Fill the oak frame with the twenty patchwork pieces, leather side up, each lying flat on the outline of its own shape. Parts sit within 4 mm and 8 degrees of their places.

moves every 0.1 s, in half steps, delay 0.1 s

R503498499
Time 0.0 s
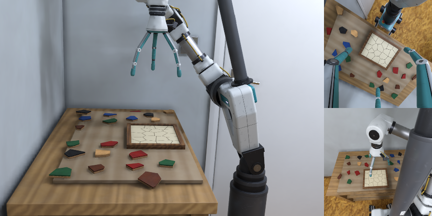C515 R500557583500600500511500401175t500404700i583548700m417548700e515510668

R505492498
R509476499499500502500e496492501
R511454498e501478498
R511438498e504468495
R507438498e505466493
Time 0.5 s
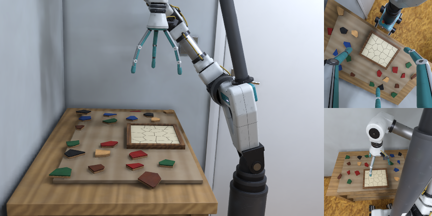C515 R501553583500600499511499401175t500404700i583548700m417548700e515508667

R501446498e503468492
R499452497e502468494
R499454497e502468494
R497458497e499470496
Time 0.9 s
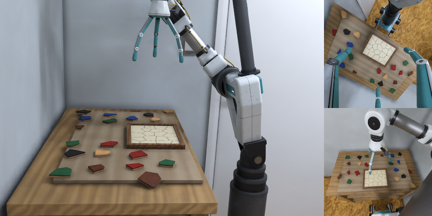C515 R502543583500600500511500401175t500404700i583548700m417548700e517501666

R495472496e494478498
R494490498501500498500e490492499
Re489504501
hold
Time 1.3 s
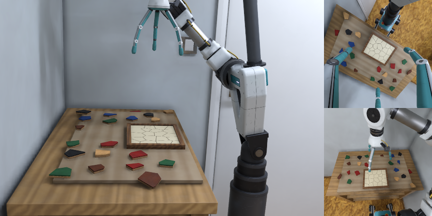C515 R501538583500600500511500401175t500404700i583548700m417548700e516496665

hold
hold
hold
B500501500
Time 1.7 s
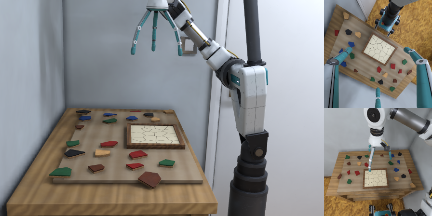C515 R500538583500600500511500401175t500404700i583548700m417548700e516497665

B500507500
B501515500
B501525500
B502534500
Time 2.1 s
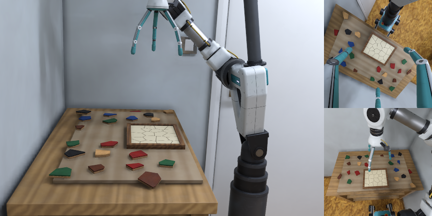C515 R500538582500600499511499401175t500404700i583548700m417548700e516497662

B502543500
B503549500
B503555501
B503559501
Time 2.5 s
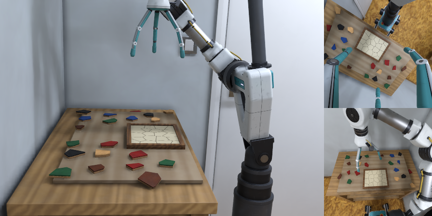C515 R501538563500600500511499401175t500404700i583548700m417548700e517497642

B503563500
B503566500
B503569500
B503570501
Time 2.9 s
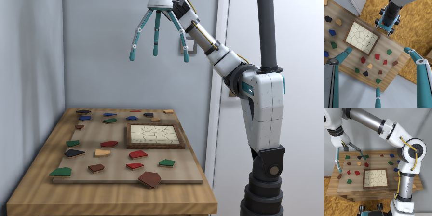C515 R503538535500600500511500401175t500404700i583548700m417548700e518497616

B504569501
B504566501
B503563500
B503559500
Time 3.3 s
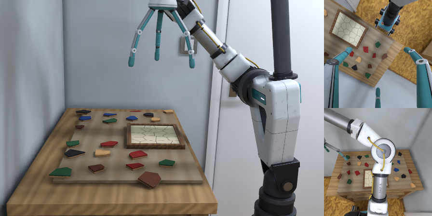C515 R505538504500600500511500401175t500404700i583548700m417548700e520497586

B503554500
B502547501
B502540501
B502532500
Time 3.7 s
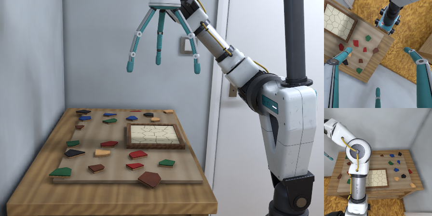C515 R506538481500600500511500401175t500404700i583548700m417548700e522497564

B501524500
B500515500
hold
hold
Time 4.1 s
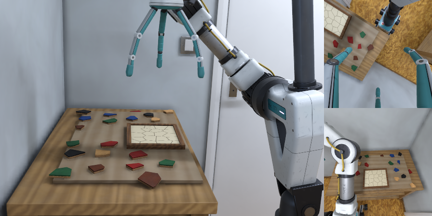C515 R507538469500600500511500401175t500404700i583548700m417548700e522497553

R502498507
hold
hold
hold
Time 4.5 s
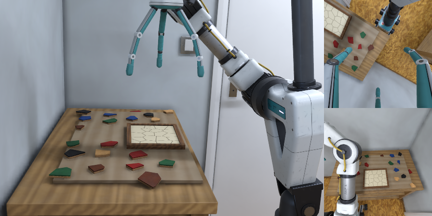C515 R507538471500600499511499401175t500404700i583548700m417548700e522497553

hold
hold
hold
hold
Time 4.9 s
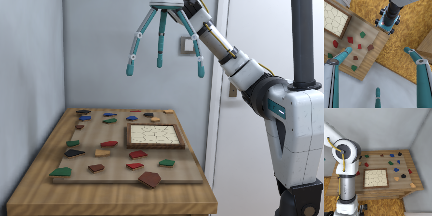C515 R507538470500600500511500401175t500404700i583548700m417548700e522497552

R501518515t500503500i498499500m502499500e506496525
R496542535500502500500t500508500i493496500m507496500e518490553
R492572565500504500500t500512500i490494500m510494500e517500584
R487592586t500511500i490495500m510495500e506522604
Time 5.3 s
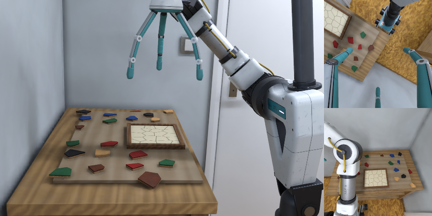C515 R507541472500600500511500401171t500408700i580546700m420546700e524496556

R485606597500504500500t500511500i491495500m509495500e493544610
R484610600500504500500t500511500i491495500m509495500
R486610599500506500500t500511500i491494500m509494500
R487610597t500511500i491494500m509494500
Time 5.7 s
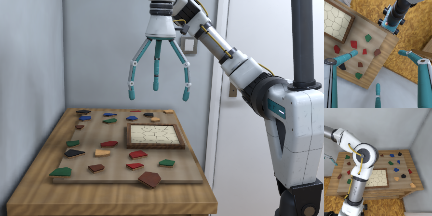C515 R504559489500600500509499400140t500424700i566539700m434539700e524501575

R487610597502506501500t500511500i490494500m510494500
R485612597t500511500i490495500m510495500
R485610598502506501500t500511500i490495500m510495500
R486608595t500511500i490494500m510494500e524568589
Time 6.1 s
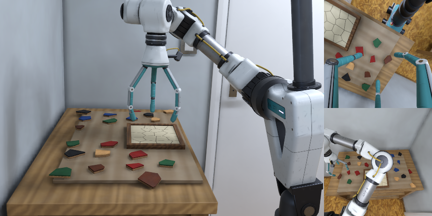C515 R501580507500600500505500400110t500440700i554531700m446531700e525513593

R489590581500504500500t500511500i490494500m510494500
R493568561t500512500i490494500m510494500
R497538533t500512500i490494500m510494500
Rt500501500i498499500m502499500
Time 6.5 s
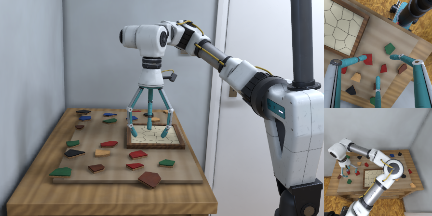C515 R498597523500600499503499400080t500455700i541523700m459523700e529524606

Rt500510498i487492498m513492498
R503496497t500503500i498499500m502499500
Rt500504499i495497499m505497499
Rt500498501i502501501m498501501
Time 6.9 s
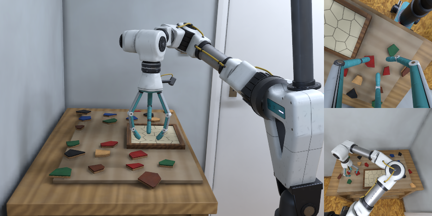C515 R498599524500600500503500400056t500465699i530517699m470517699e529526608

hold
R503496497
hold
R503496497
R503496497
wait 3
R500504500500486500500t500501500i499500500m501500500
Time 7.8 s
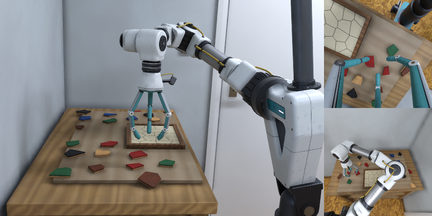C515 R498599524500600500503500400061t500463700i532518700m468518700e529525607

R494510504500468500500
R488518509500444500500
R485524512500424500500
R483528513502414501500e494530511
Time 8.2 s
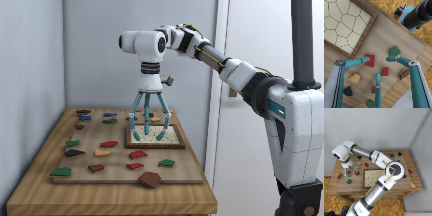C515 R497601525500600500520500402060t500464700i531518700m469518700e529528608

R483524513502410501500e498524512
R483514513499410502500
R483506513500410500500
R483500513500410500500
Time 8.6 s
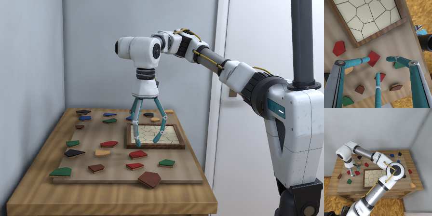C515 R494605528500600500568500427059t500464700i531518700m469518700e528532610

R483502513500412500500
R486516510499424502500
R490534509499442502500e501524509
R497540503501466503500e501516509
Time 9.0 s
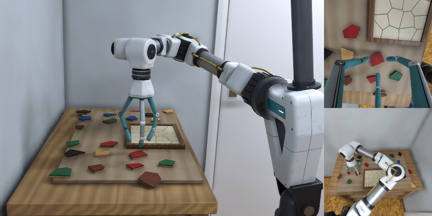C515 R490606530500600500596500471059t500464700i531518700m469518700e527536611

R500536500
R503520497500496500500
hold
hold
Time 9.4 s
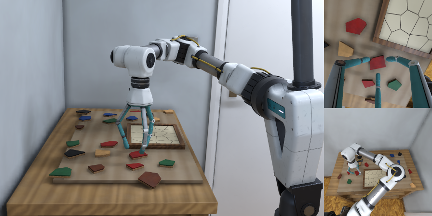C515 R490613531500600500599500486059t500464700i531518700m469518700e527538612

hold
hold
R502510501
R502522501
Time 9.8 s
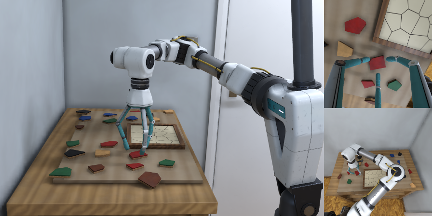C515 R490613531500600500599500486059t500464700i531518700m469518700e527538612

R502524501
R503514499
R503506499
hold
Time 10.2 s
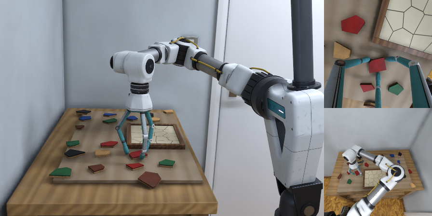C515 R490617531500600500599500486059t500464700i531518700m469518700e527540612

hold
hold
Rt500503500i497498500m503498500
Rt500506500i495497500m505497500
hold
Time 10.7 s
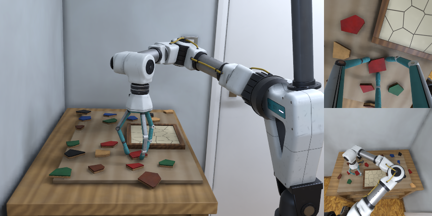C515 R490618531500600500599500486056t500466700i529517700m470517700e527540612

Rt500506500i495497500m505497500
Rt500506500i495497500m505497500
Rt500502499i498499499m502499499
Rt500505498i494496498m506496498
hold
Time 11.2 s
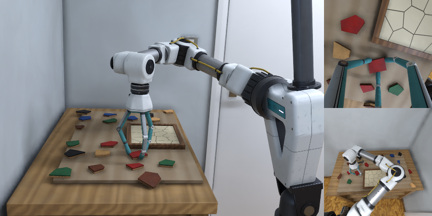C515 R490618531500600500599500486047t500471700i526515700m474516700e527540612

R503494497
R503476497
R503454499500498500500
R500440513500484500500
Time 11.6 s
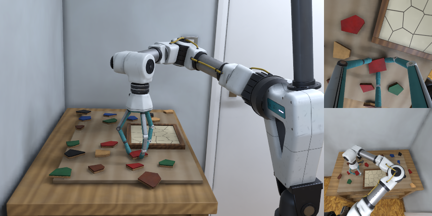C515 R490617531500600500599500486046t500471699i525515700m474516700e527540612

R498440529500466500500
R497454552500442500500
R494470570502422501500e545516546
R495484581502410501500e551520548
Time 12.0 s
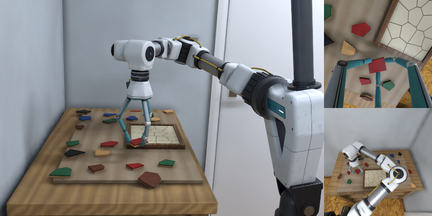C515 R489607536500600499600500505046t500471699i525515700m474516700e530539615

R494492583500406500500
R494498583500406500500
R494498583500406500500
R496498583502406501500
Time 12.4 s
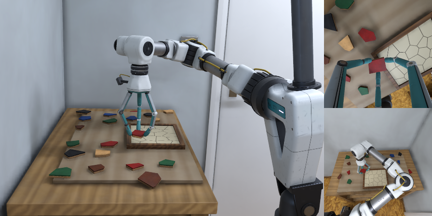C515 R488605551500600499582500557046t500471699i525515700m474516700e539543623

R497498582502406501500
R495498581502406501500
R494498583502404501500e546522525
R494498583502404501500e545520524
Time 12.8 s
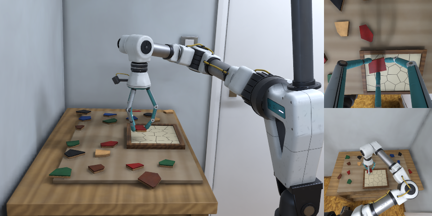C515 R487606566500600500537500593046t500471699i525515700m474516700e547549629

R495496581500406500500e543518522
R495496581500406500500
R492496582500406500500
R494496583502404501500
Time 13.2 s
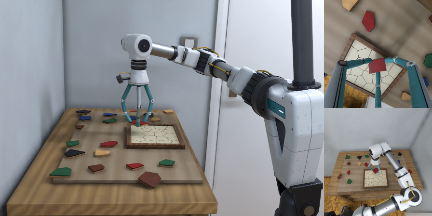C515 R485606581500600500479501598046t500471699i525515700m474516700e555552633

R495500581502408501500t500504499i494497498m506495498
R496508566502422501500
R497518550502440501500
R499524527502464501500
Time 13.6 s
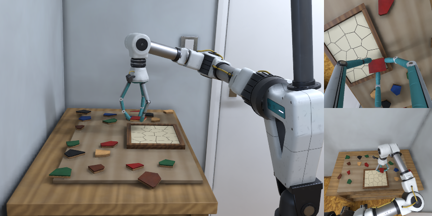C515 R484606596500600500431500572046t500471699i525515699m474515699e560555636

R502526511
R502518501500494500500
R503508499500498500500
hold
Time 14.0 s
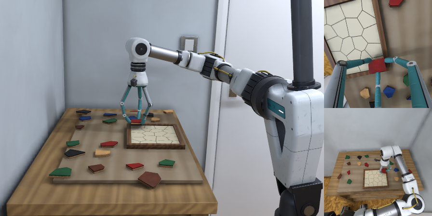C515 R483611600500600500420500560046t500471699i525515699m474515699e562557636

hold
hold
R503500497i496497499
R503504497
R505508498
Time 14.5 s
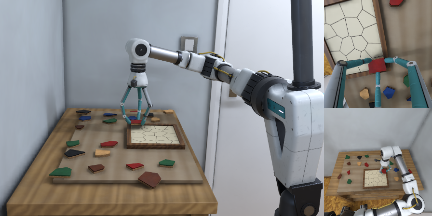C515 R483611600500600500420500560046t500471699i525515699m474515699e563557637

R503510497
R503508497
hold
R501500498
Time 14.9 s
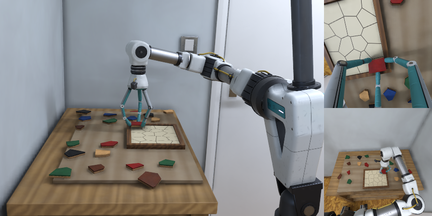C515 R484613600500600500420500560046t500471699i525515699m474515699e563558637

R500498500
hold
hold
hold
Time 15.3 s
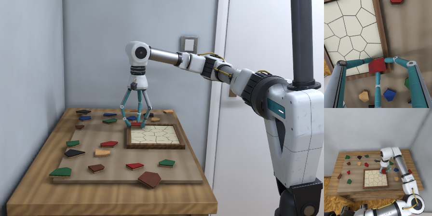C515 R483614600500600500420500560046t500470699i525515699m474515699e563558637

R501490498
R503484499
R503484499
hold
hold
